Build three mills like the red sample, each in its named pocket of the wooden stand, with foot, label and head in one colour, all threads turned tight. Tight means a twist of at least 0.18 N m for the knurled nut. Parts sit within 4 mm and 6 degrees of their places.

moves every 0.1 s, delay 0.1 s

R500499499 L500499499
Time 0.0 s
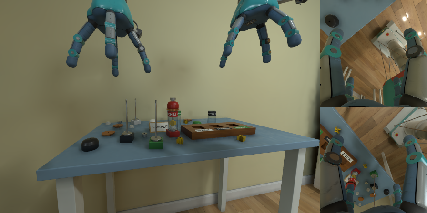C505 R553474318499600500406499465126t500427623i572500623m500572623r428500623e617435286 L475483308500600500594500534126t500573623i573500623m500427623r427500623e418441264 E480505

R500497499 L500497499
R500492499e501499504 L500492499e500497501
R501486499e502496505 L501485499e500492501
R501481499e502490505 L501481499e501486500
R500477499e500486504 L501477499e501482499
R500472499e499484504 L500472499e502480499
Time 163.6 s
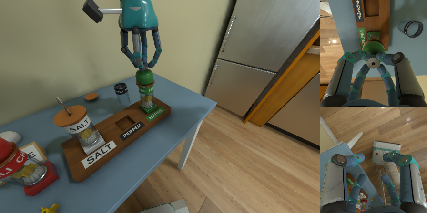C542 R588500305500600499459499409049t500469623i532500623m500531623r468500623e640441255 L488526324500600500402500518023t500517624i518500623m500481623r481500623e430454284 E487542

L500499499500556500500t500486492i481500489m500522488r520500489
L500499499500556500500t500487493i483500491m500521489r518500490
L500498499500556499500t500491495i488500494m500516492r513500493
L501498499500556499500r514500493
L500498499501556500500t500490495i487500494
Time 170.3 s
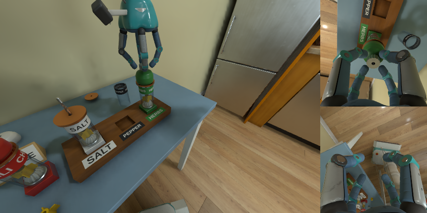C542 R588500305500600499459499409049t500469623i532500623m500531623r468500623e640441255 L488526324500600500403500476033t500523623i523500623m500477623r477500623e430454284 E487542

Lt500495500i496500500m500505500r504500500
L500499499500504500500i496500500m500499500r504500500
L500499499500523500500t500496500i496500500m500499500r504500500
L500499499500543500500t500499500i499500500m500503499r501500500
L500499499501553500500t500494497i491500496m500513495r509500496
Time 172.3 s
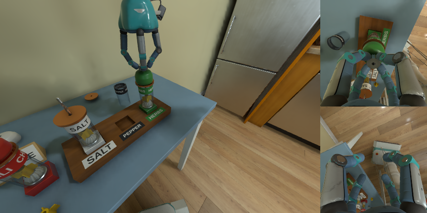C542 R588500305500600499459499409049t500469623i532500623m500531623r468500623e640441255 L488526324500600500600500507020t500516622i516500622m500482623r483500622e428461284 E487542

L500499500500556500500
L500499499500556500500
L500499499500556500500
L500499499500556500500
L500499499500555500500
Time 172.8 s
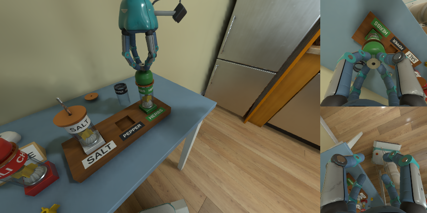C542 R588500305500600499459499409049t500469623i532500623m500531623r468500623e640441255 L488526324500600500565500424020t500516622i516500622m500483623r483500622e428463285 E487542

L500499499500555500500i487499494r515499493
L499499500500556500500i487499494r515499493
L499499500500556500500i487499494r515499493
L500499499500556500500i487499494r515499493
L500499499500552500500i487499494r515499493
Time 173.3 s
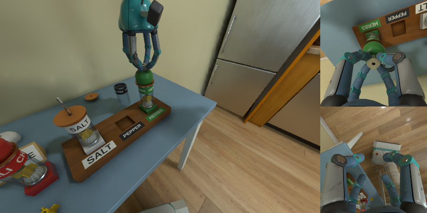C542 R588500305500600499459499409049t500469623i532500623m500531623r468500623e640441255 L488526324500600500459500409020t500516622i516500622m500482623r483500622e427464285 E487542

L500499499500533500500i487499494r515499493
Li487499493r515499492
L500499499500502500500i487498493m499517491r515498492
Li487498493m499517491r515498492
Lt500493497i490499496m499513494r511499495
Lt500498499i497500499m500504499r504500499
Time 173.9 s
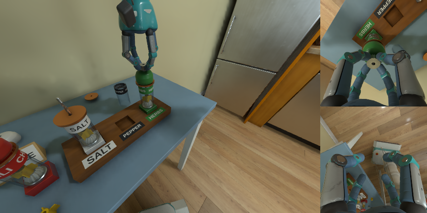C542 R588500305500600500459499409049t500469623i532500623m500531623r468500623e640441255 L488526324500600500427500432021t500516623i517500623m500482623r482500623e427464284 E487542

Lt500501500i501500500m500499500r499500500
Lt500502500i502500500m500498500r498500500
L499499500500496501500t500503500i503500500m500497500r497500500
L500499500500477500500t500504500i504500500m500497500r496500500
L500499499500457500500m500497500r497500500
L500499499500447500500t500503500
L500498499500445500500t500502500i502500500r498500500
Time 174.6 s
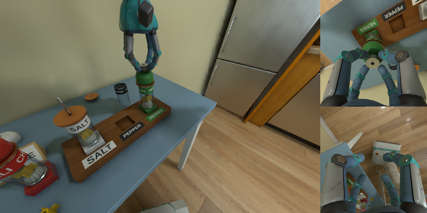C542 R587500305500600499459499409049t500469623i532500623m500531623r468500623e640441255 L488527324500600500461500408030t500521623i522500623m500478623r478500623e427464284 E487542

L500498499500444500500t500502500
L500499499500444500500
L501499499500444500500
L501498500500444500500
L500498500500445500500
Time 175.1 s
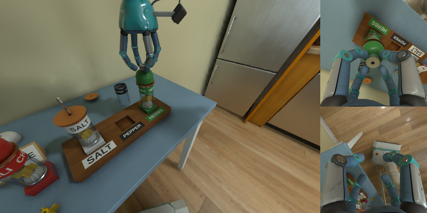C542 R588500305500600499459499409049t500469623i532500623m500531623r468500623e640441255 L488527324500600500560500420033t500523623i523500623m500477623r477500623e428463284 E487542

L500498499500445500500
L500499499500444500500
L500499499500444500500
L500499499500444500500
L500498499500445500500
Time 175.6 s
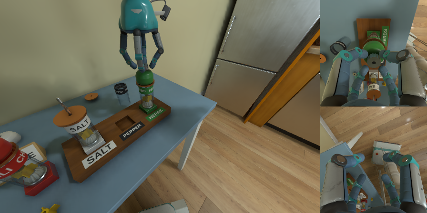C542 R588500305500600499459499409049t500469623i532500623m500531623r468500623e640441255 L488527324500600500600500510033t500523623i523500623m500477623r477500623e428462284 E487542

L500498499500445500500
L500499499500444500500
L500499499500444500500
L500499499500444501500
L500498500500444501500
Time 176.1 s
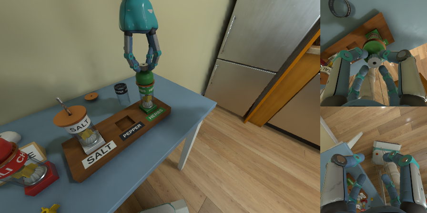C542 R588500305500600499459499409049t500469623i532500623m500531623r468500623e640441255 L488527324500600500543500590033t500523623i523500623m500477623r477500623e428461284 E487542

L501498500500445500500
L501499499500445500500
L500499499500444500500
L500499499500444500500e501493499
L500498499500444500500
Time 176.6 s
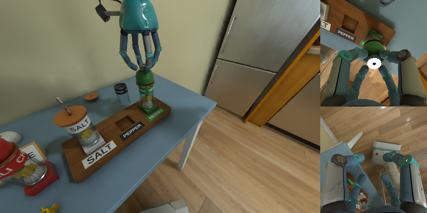C542 R588500305500600499459499409049t500469623i532500623m500531623r468500623e640441255 L488527324500600500453500589033t500523623i523500623m500477623r477500623e428459284 E487542

L500498499500444500500
L500498500500445500500
L500499499500445500500
L500499499500448500500
L500499499500467500500
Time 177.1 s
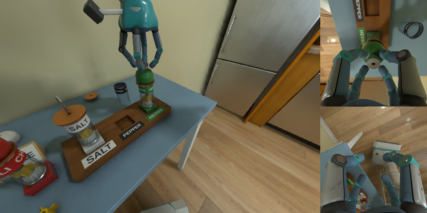C542 R588499305500600500459499409049t500469623i532500623m500531623r468500623e640441255 L488526324500600500400500506033t500523623i523500623m500477623r477500623e429455284 E487542

L500498499500488500500
hold
hold
L500499500t500497501i497500501m500505500r503500501
Lt500496501i496500501r504500501
Lt500496500i496500500m500505500r505500500
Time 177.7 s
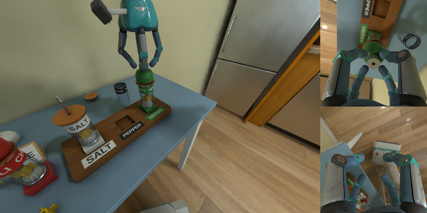C542 R588499305500600499459499409049t500469623i532500623m500531623r468500623e640441255 L488526324500600500403500477032t500523623i523500623m500477623r477500623e430454284 E487542

L500499499500504500500t500494500i494500500m500506500r506500500
L500499499500522500500t500497499i496500499m500504499r504500499
L500499499500543500500t500492496i487500494m500513493r513500494
L500499499500553500500t500486491i479500487m500522486r522500487
L500499499500555500500t500487493i481500489m500520488r520500489
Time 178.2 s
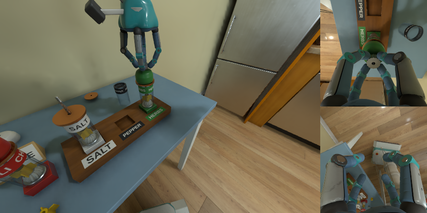C542 R588499305500600499459499409049t500469623i532500623m500531623r468500623e639441255 L488526324500600500400500509022t500517623i518500623m500482623r482500623e429455284 E487542

L500498499500555500500t500489494i484500491m500517490r517500490
L500498499500555500500t500488494i482500490m500520489r519500489
L500498499500555500500t500487493i481500489r520500488
L500498499501556500500r520500489
L500498499500556500500
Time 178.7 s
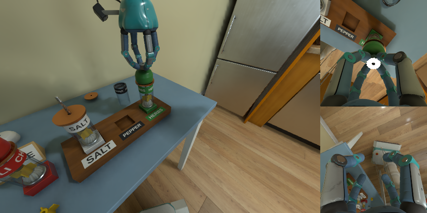C542 R588499305500600499459499409049t500469623i532500623m500531623r468500623e640441255 L488526324500600500455500589020t500516622i517500622m500483622r484500622e429458284 E487542

L500498499500555500500
L500498500500555499500
L500498499500555499500
L500498499500555500500
L500498499501556500500
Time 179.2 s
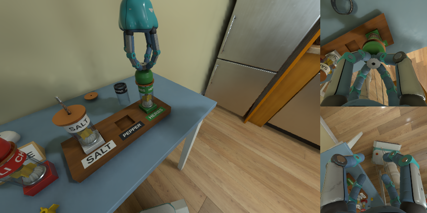C542 R588499305500600499459499409049t500469623i532500623m500531623r468500623e640441255 L488526324500600500544500590020t500516622i516500622m500483622r484500622e428460284 E487542

L500498499501556500500
L500498499500555500500
L500498499500555500500
L500498499500554500500
L500498499500546500500
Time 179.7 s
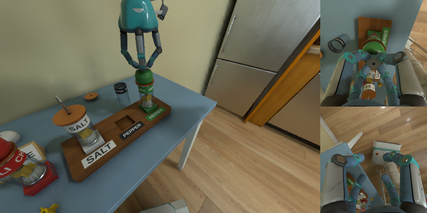C542 R588499305500600499459499409049t500469623i532500623m500531623r468500623e640441255 L488526324500600500600500499020t500516622i516500622m500483622r484500622e428462284 E487542

L500498499500537500500
L500498499500532500500t500486492i479500488m500522487r521500487
L500498499500530500500t500484491i476500486m500524485r524500485
L500498499500523500500t500482489i474500483m500527482r527500482
L500498499500515500500t500481488i473500481m500528481r528500481
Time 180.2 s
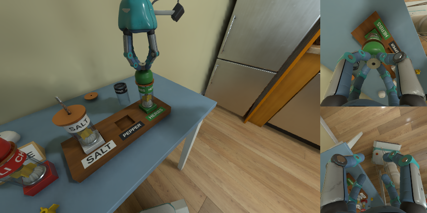C542 R588499305500600499459499409049t500469623i532500623m500531623r468500623e640441255 L488526324500600500576500435020t500516622i516500622m500483622r484500622e427463284 E487542

L500499499500497500500
Lt500481489i473500482
L500498499
hold
hold
L500498499500510500500t500484491i477500486m500524485r524500485
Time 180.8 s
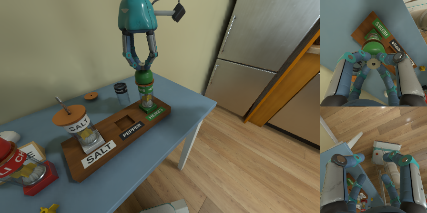C542 R588499305500600499459499409049t500469623i532500623m500531623r468500623e640441255 L488526324500600500572500431019t500516622i516500621m500484622r484500622e427463285 E487542

L500498499500520500500t500488494i482500490m500520489r520500489
L500498499500523500500t500486493i480500489m500521488r521500488
L500498499500523500500t500484491i477500486m500524485r524500485
L500499499500524500500t500482489i474500483m500527483r527500482
L500499499500523500500t500481488i473500482m500528482r528500481
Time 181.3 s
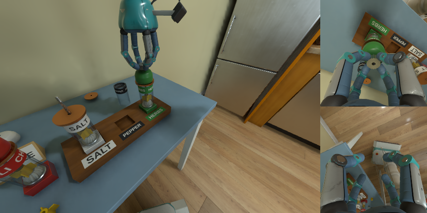C542 R588499305500600499459499409049t500469623i532500623m500531623r468500623e640441255 L488526324500600500548500412020t500516622i516500622m500484622r484500622e427463284 E487542

L500498499500514500500
hold
hold
L500498500500510500500
L500498499500520500500
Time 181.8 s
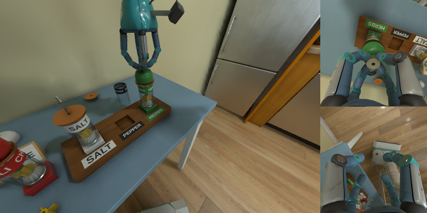C542 R588499305500600499459499409049t500469623i532500623m500531623r468500623e640441255 L488526324500600500529500404019t500516622i516500622m500483622r484500622e427463284 E487542

L500498499500524500500
L500498499500524500500
L500498499500524500500
L500498499500523499500
L500498499500515499500
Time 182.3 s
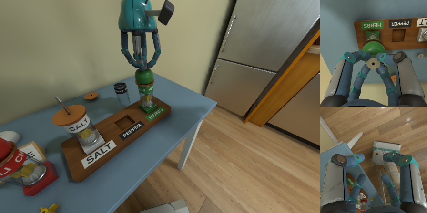C542 R588499305500600499459499409049t500469623i532500623m500531623r468500623e640441255 L488526324500600500489500401019t500516621i516500622m500484622r484500622e427464284 E487542

hold
hold
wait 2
L500498498
hold
hold
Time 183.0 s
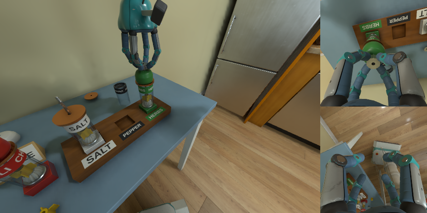C542 R588499305500600499459499409049t500469623i532500623m500531623r468500623e640441255 L488526324501600500477500403019t500516621i516500622m500484622r484500622e427464284 E487542

Lt500486492i478500487m500522487r521500487
Lt500495498i492500497m500508497r508500497
Lt500501500i501500500m500499500r499500500
Lt500502500i502500500m500498500r498500500
Lt500503500i503500500m500497500r497500500
L500498499t500504500i503500500m500497500r496500500
L500493499t500507501i507500500m500492500r493500500
L500487499r493500501
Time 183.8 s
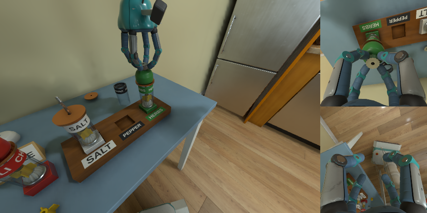C542 R588499305500600499459499409049t500469623i532500623m500531623r468500623e640441255 L488526324501600500476500403027t500519622i520500623m500480623r481500622e427464284 E487542

L500479499t500505501m500495500
L500475499
L500477499r498500500
L500483499i501500501
L500490500
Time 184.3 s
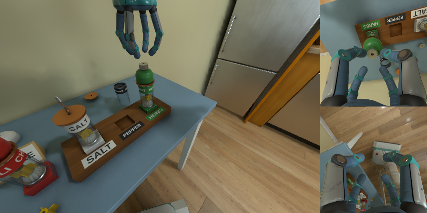C542 R588499305500600499459499409049t500469623i532500623m500531623r468500623e640441255 L488517324501600500476500403039t500526623i526500622m500473623r474500623e426459284 E487542

hold
hold
L501499499
B500500501
B500500510
B500500526
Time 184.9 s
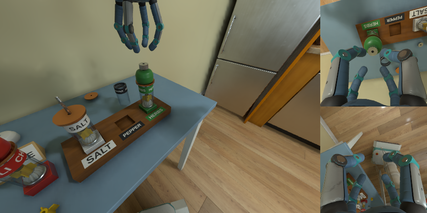C542 R588499305500600499459499409049t500469623i532500623m500531623r468500623e640441255 L488514324501600500476500403040t500526623i527500623m500473623r473500623e427457284 E487542

R499499500 L499499499 B500500544
L498499499 B500501557
R499499501 B500503564
B500504565
B500506558
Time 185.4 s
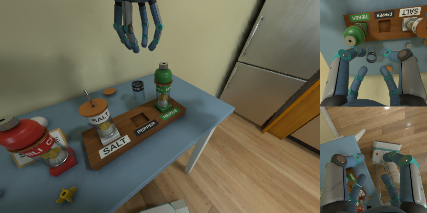C542 R588504310500600499463499407049t500469623i532500623m500531623r468500623e642445262 L487519324501600500480500402040t500526623i527500623m500473623r473500623e428462281 E487542

B500508545
L500499500 B500510528
hold
R502499498 L502499499
L502498498501500501500
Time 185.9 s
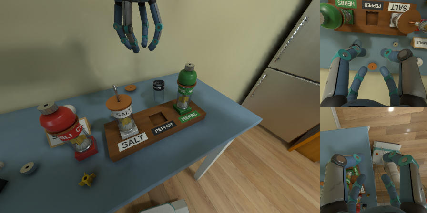C542 R585499310500600499460499408049t500469623i532500623m500531623r468500623e638440260 L485514327501600499477500403040t500526623i527500623m500473623r473500623e425457286 E487542

hold
R499499500
L500499500
hold
hold
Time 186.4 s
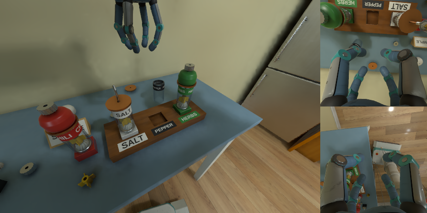C542 R590503307500600499459499409049t500469623i532500623m500531623r468500623e642444256 L490518326500600500476500403040t500526623i527500623m500473623r473500623e429461286 E487542

hold
hold
L494499495500499500500t500499500i498500500m500501500r501500500 B500500500
L486500489500498500500t500495498i492500497m500507498r507500498
L475501483500493500500t500499500i498500500m500502500r502500500
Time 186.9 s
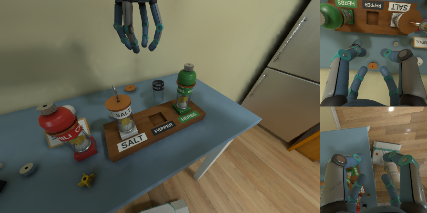C542 R590503307500600500459499409049t500469623i532500623m500531623r468500623e641444257 L489518325500600500476500403039t500526623i527500623m500473623r473500623e427460286 E487542

L468501474500487500500t500497499i495500498m500505499r505500499
R500498497 L462500468500484500500t500501501i502500501m500498501r498500501
L459501468500483500500
L458502469500482500500m500498501
L458502468499482500500
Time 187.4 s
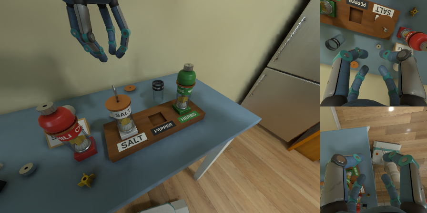C542 R589503307500600499459499409049t500469623i532500623m500531623r468500623e641444257 L471519312500600501499501400034t500524623i523500623m500476623r476500623e405459280 E487542

L458502467499482500500
L459501467500482500500
L459502468500482500500
L458502469499483500500e463495464
L458502468499483501500e466492461
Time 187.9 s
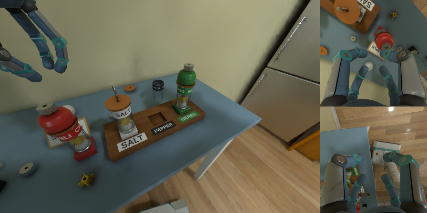C542 R589503307500600499459499409049t500469623i532500623m500531623r468500623e642444257 L451520297500600501529501404036t500524623i524500623m500475623r475500623e382458265 E487542

L459502467500482501500
L459503468500482500500
L459503469500483500500
L458505468499483500500
L459506468499482500500
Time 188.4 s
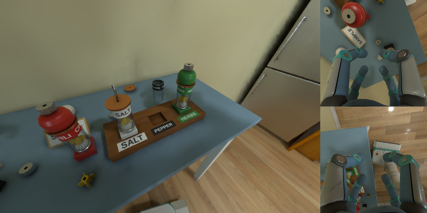C542 R589502307500600499459499409049t500469623i532500623m500531623r468500623e641444257 L428522280500600501559500419036t500524623i524500623m500475623r475500623e364455241 E487542

L462508470500483500500
L466510473500485501500
L475511481500489501500
L486510489500493500500
L494506496500496500500
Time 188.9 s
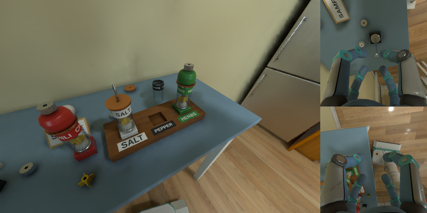C542 R589502307500600500459499409049t500469623i532500623m500531623r468500623e642444257 L406528264500600500581500442036t500524623i524500623m500475623r475500623e358453215 E487542

hold
hold
hold
hold
hold
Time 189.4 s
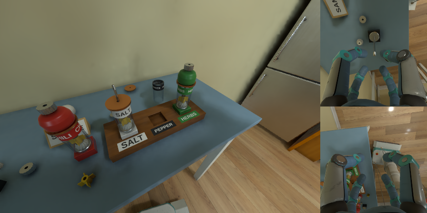C542 R589502307500600499459499409049t500469623i532500623m500531623r468500623e641444257 L405530263500600500583500445036t500524623i524500623m500475623r475500623e358453213 E487542

L500499501
hold
hold
hold
L501507499
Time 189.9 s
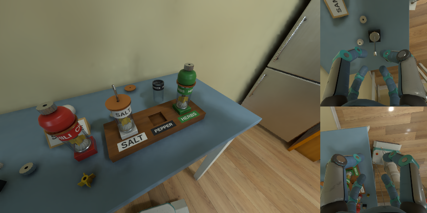C542 R589502307500600500459499409049t500469623i532500623m500531623r468500623e642444257 L405530264500600500583500445036t500524623i524500623m500475623r475500623e358453213 E487542

L501516498
L501523498
L500525498
L500520499e500508509
L500513499
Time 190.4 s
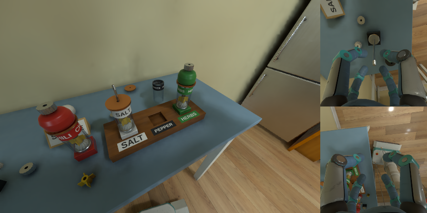C542 R589502307500600500459499409049t500469623i532500623m500531623r468500623e642444257 L405539263500600500583500445036t500524623i524500623m500475623r475500623e357457216 E487542

L500506500
hold
L500499499
hold
Lt500496500i496500500m500505500r504500500
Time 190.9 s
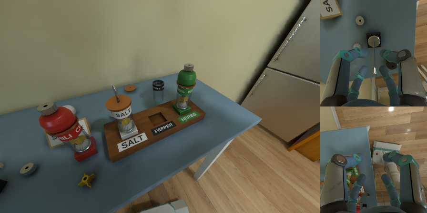C542 R589503307500600499459499409049t500469623i532500623m500531623r468500623e642444257 L405543263500600500583500445036t500524623i524500623m500475623r475500623e357459218 E487542

L500498500500501500500t500495500i495500500r505500500
Lt500495500m500505500
Lt500495500i495500500m500506500r505500500
Lt500495500i495500500m500506500r505500500
L500499499500499500500t500495500i495500500m500506500r505500500
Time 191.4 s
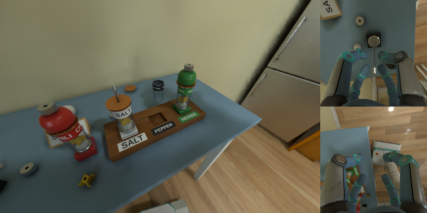C542 R589503307500600500459499409049t500469623i532500623m500531623r468500623e642444257 L405543263500600500583500444025t500519623i520500623m500481623r480500623e357459218 E487542

Lt500495500i495500500m500506500r505500500
Lt500495500i495500500m500506500r505500500
Lt500495500i495500500m500506500r505500500
Lt500495500i495500500m500506500r505500500
L500499500t500495500i494500500m500506499r506500500
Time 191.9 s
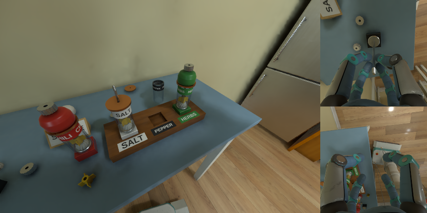C542 R589503307500600500459499409049t500469623i532500623m500531623r468500623e642444257 L405543263500600500583500445011t500512623i513500623m500488624r486500623e357459218 E487542

Lt500495500i494500500m500507499r506500500
Lt500499500i494500500m500502499r506500500
Lt500498499i496500499m500503499r503500499
Lt500493496i492500495m500511494r510500494
L500496500t500487493i485500490m500518489r517500489
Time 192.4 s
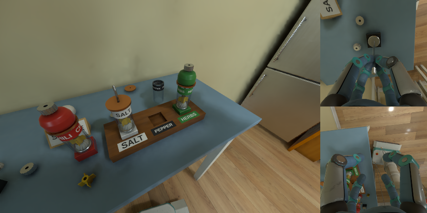C542 R589503307500600500459499409049t500469623i532500623m500531623r468500623e641444257 L405543263500600500583500445003t500508624i508500625m500492624r491500625e357459218 E487542

L501492500t500485490i481500486m500522485r521500485
L503485503r520500487
L505479507t500486491i482500488r519500487
L508473513
L511469518500499500500
